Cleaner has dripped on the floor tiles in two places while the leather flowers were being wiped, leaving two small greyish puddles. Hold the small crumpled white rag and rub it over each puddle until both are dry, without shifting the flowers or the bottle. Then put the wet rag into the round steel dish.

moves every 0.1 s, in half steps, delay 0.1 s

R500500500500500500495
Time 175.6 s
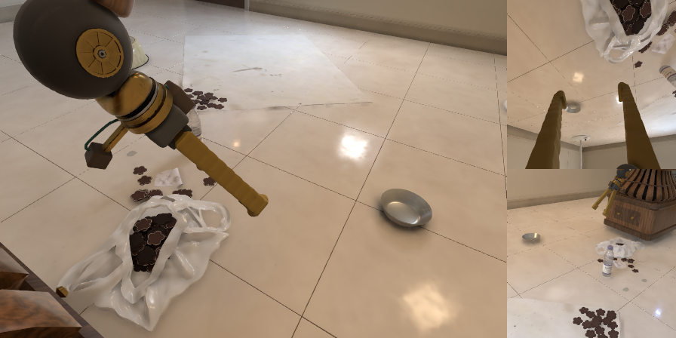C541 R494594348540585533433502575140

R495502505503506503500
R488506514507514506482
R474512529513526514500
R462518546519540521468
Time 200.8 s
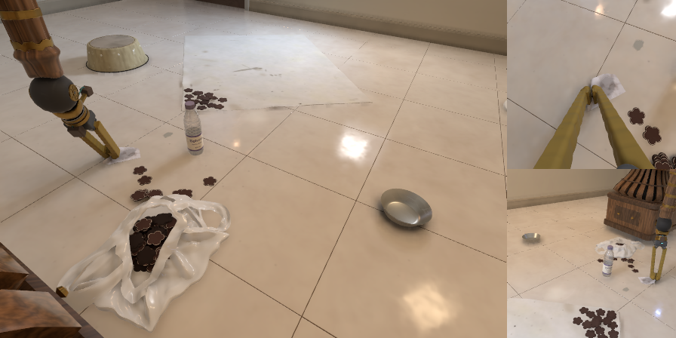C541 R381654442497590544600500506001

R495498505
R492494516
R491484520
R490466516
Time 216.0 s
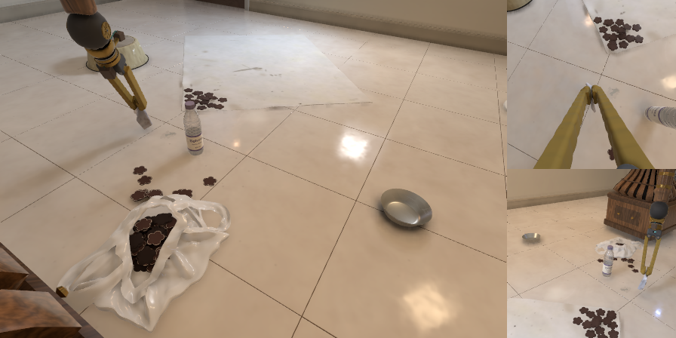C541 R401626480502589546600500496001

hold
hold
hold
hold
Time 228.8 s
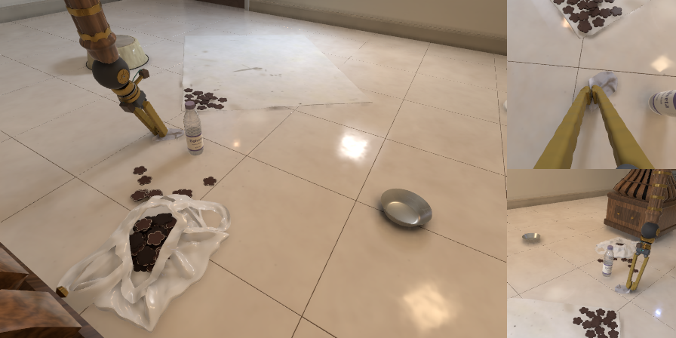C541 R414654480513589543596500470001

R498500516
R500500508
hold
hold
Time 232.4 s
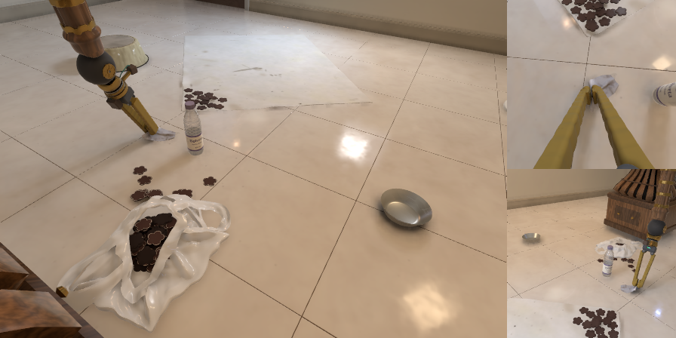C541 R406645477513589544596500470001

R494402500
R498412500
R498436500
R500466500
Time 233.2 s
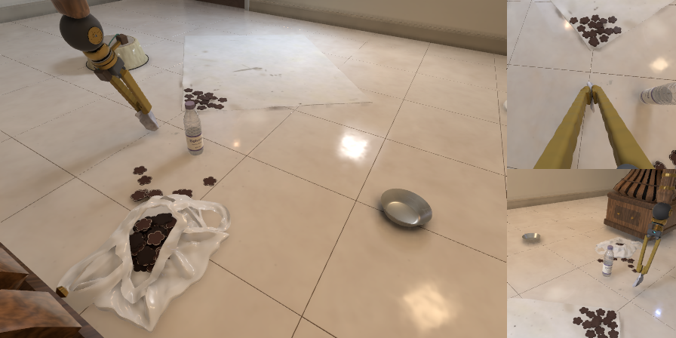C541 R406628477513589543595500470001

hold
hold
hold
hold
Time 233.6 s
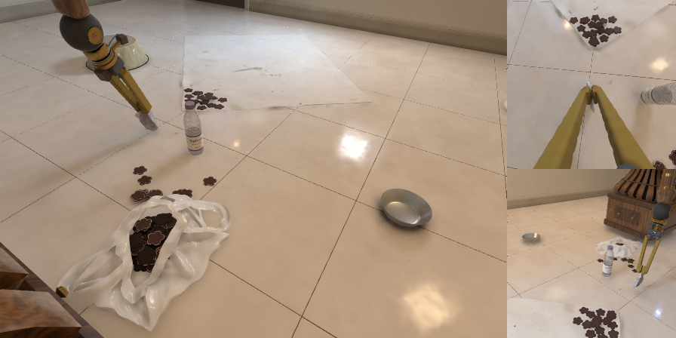C541 R405628477513589543596500470001

hold
hold
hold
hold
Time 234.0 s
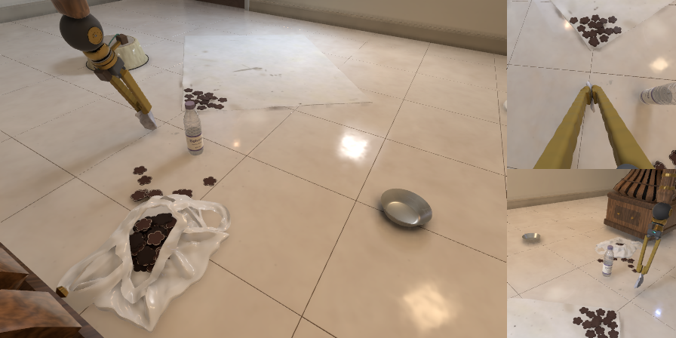C541 R405628477513589543596500470001

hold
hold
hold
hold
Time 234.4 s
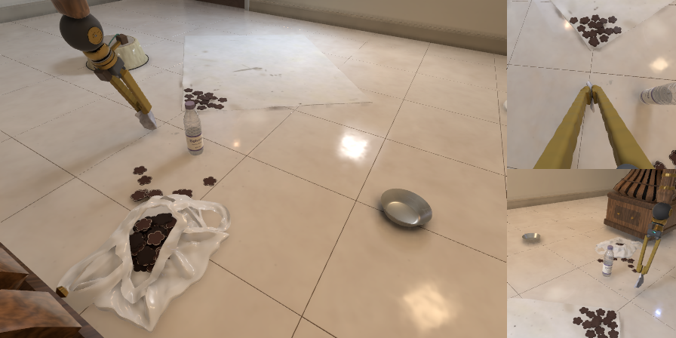C541 R405628477513589543596500470001

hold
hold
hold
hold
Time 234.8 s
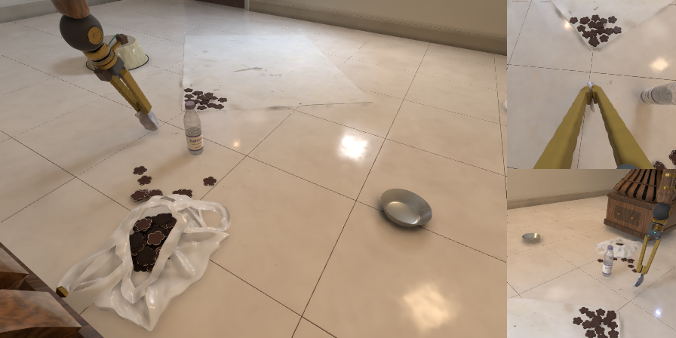C541 R405628477513589543596500470001

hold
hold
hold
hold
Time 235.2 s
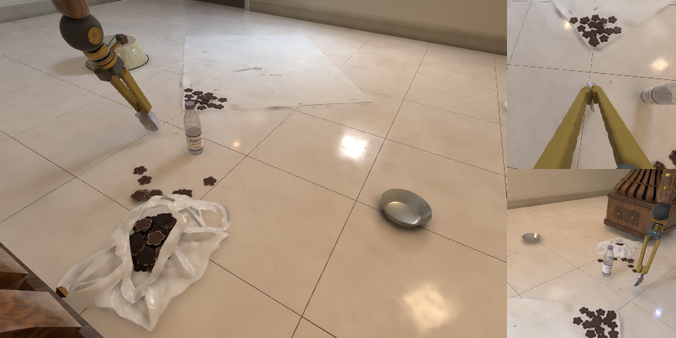C541 R405628477513589543596500470001

R523500500500506500500
R552502499500510500500
R582506500500516500500
R603508499500520500500
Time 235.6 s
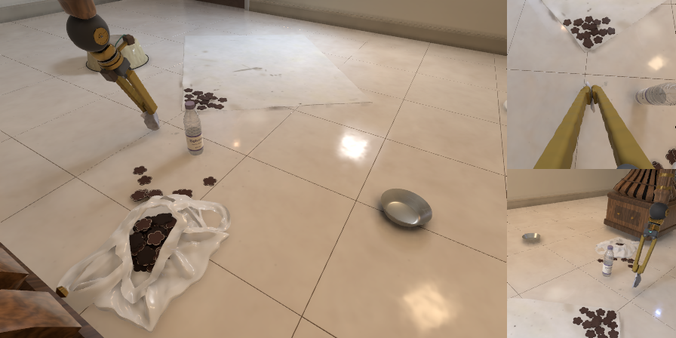C541 R416629477516589542593500464001

R610510499500520500500
R601516499500518500500
R566538500500514500500
R524558502500508498500
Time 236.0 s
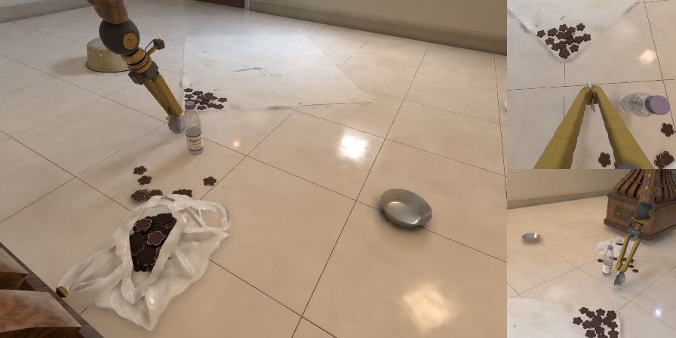C541 R436633477520590539588501452001

R480568507
R450572512
R443566515
R448556512
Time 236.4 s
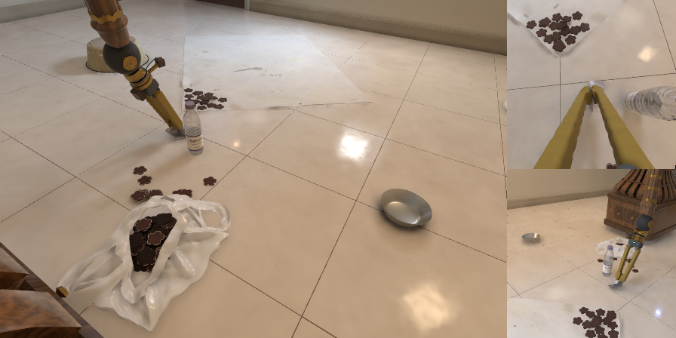C541 R427650479522590539587500451001

R460538502
R471522493
R482508491
R489502493
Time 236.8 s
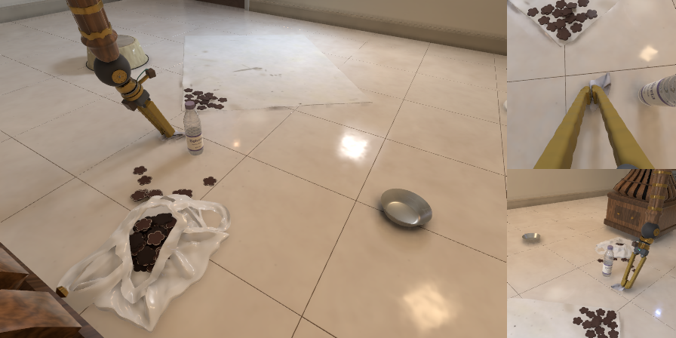C541 R421654478522589539587500451001

R493500502
R497500514
R497500520
R499498522
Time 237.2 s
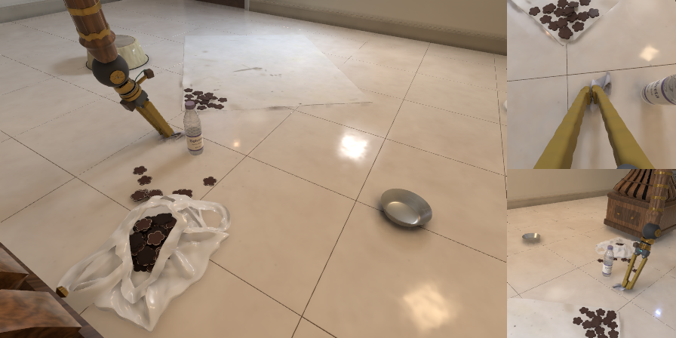C541 R420654480522589539587500451001

R497498520
R497500512
R494500500
R490498491
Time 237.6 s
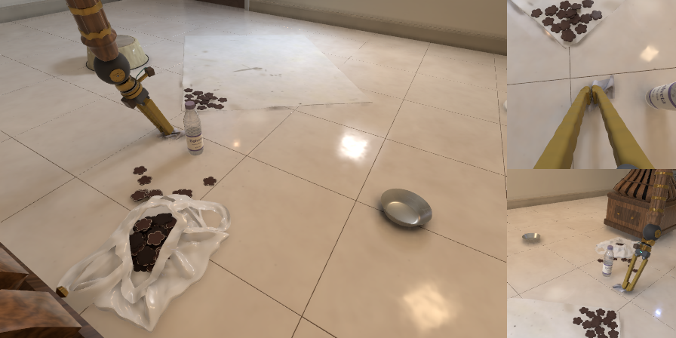C541 R420654483522589539587500451001

R487498484
R488500481
R490500483
R490500489
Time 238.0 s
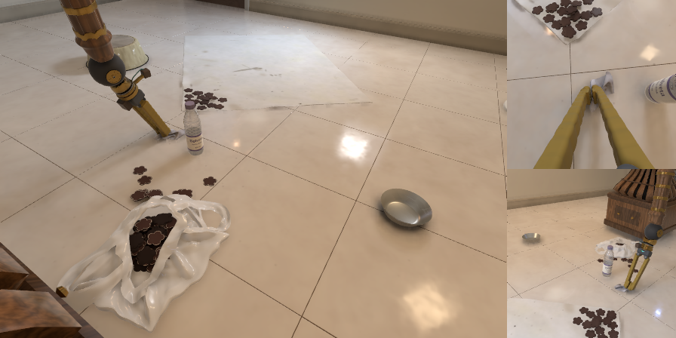C541 R417654479522589539587500451001

R494498500
R497498512
R499500520
R498500524
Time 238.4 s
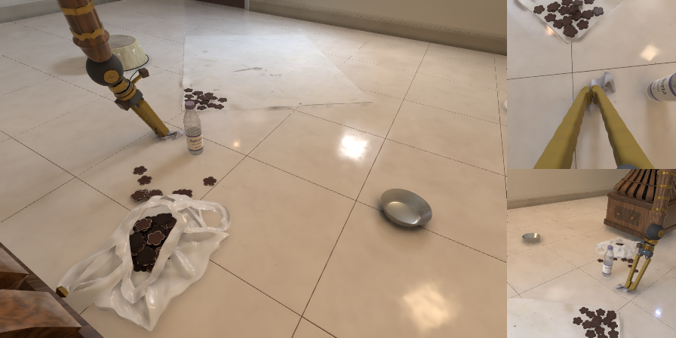C541 R416654482522589539587500451001

R497498520
R497498512
R494500500
R490498491
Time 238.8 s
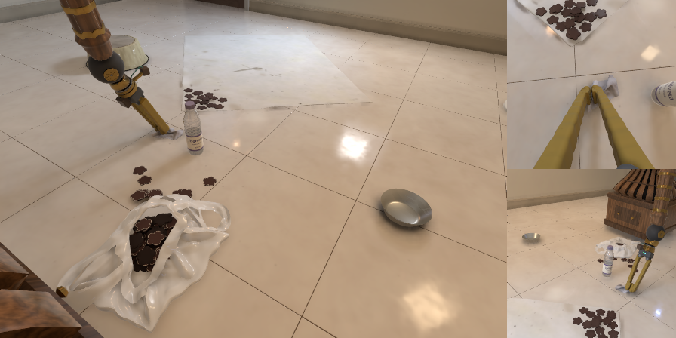C541 R415654483522589539587500451001

R488488491
R485476494
R484458498
R485440500
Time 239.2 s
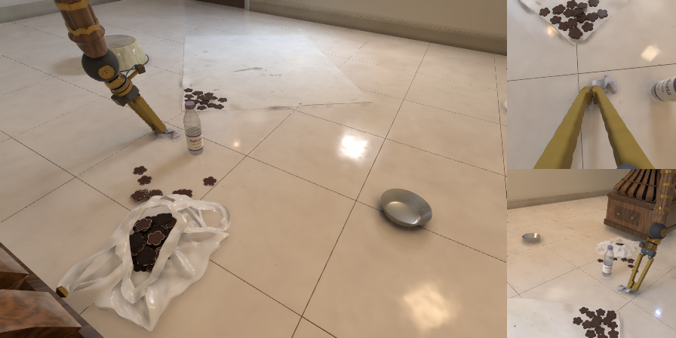C541 R412649482522589540587500451001

R489416503
R494402500
R498410500
R500434498
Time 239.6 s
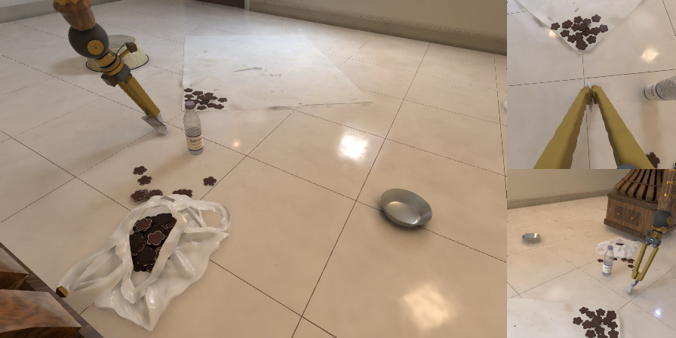C541 R410631483522589540587500451001

R500466498
hold
hold
hold
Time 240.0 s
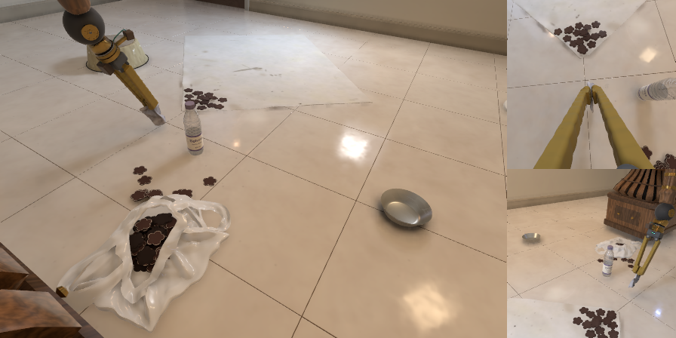C541 R410626483522589539587500451001

hold
hold
hold
hold
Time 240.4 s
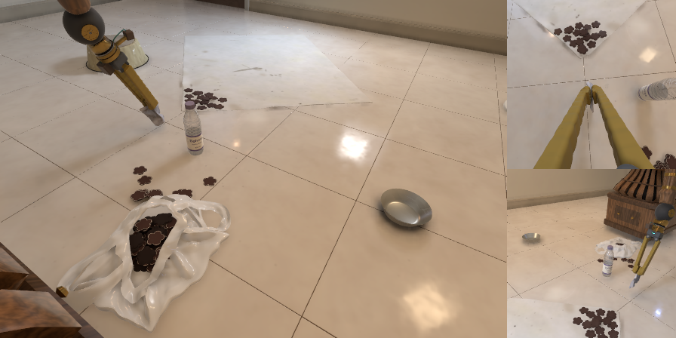C541 R410626482522589539587500451001

hold
hold
hold
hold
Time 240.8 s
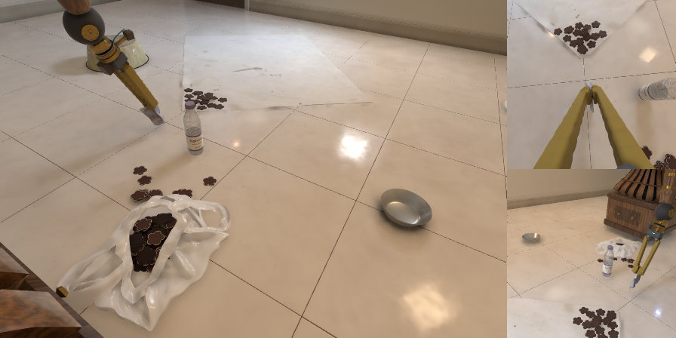C541 R410626482522589539587500451001

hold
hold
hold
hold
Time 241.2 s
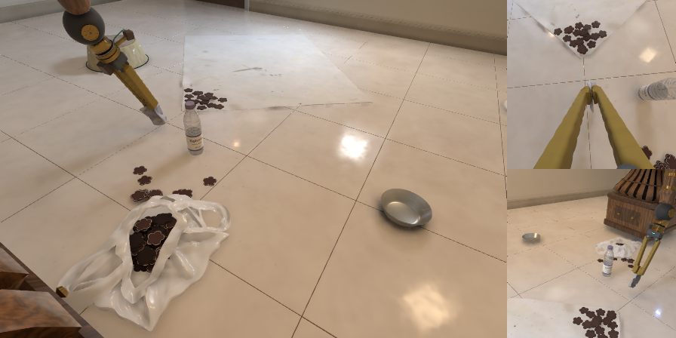C541 R410626482522589539587500451001

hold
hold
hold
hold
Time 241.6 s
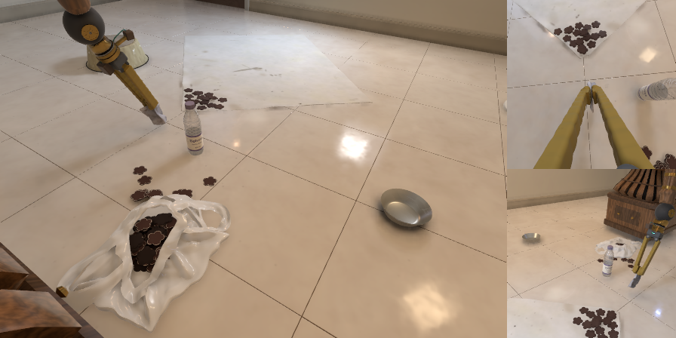C541 R410626482522589539587500451001

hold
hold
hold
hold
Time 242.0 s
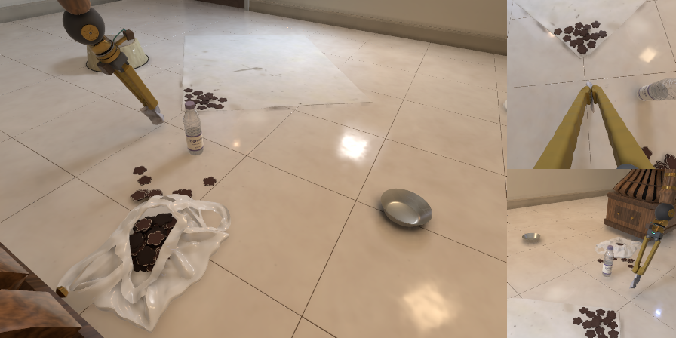C541 R410626482522589539587500451001

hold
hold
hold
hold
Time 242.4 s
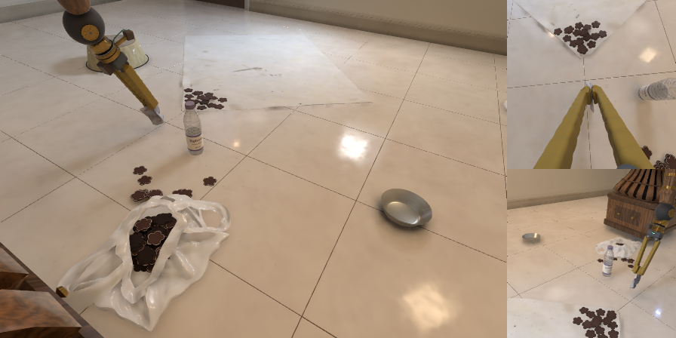C541 R410626482522589539587500451001

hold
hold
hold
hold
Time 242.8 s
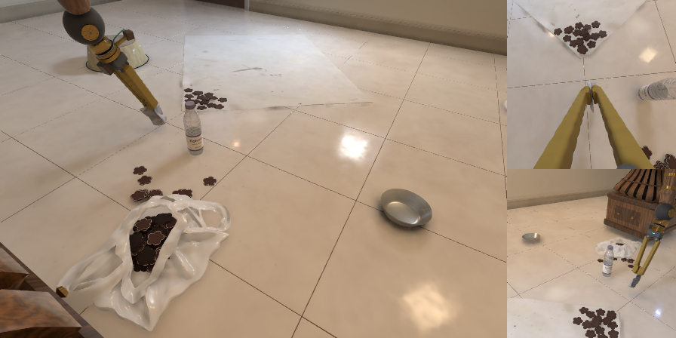C541 R410626482522589539587500451001

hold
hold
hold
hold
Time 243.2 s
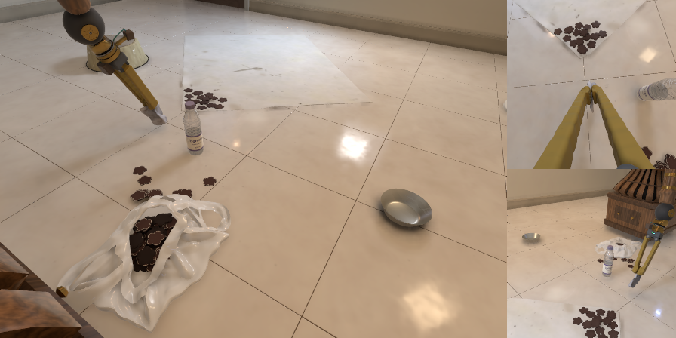C541 R410626482522589539587500451001

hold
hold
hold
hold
